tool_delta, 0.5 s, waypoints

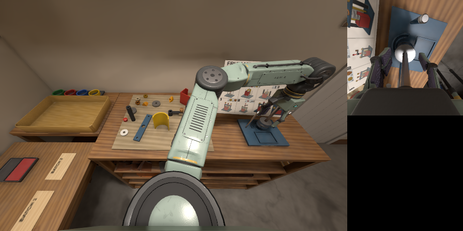R 472 439 371, 0 100 -1, 22 0 -97, 68. Base. Head 0 49. Camera 1338, 0 75 66, 100 0 0

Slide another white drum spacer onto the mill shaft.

R479497445
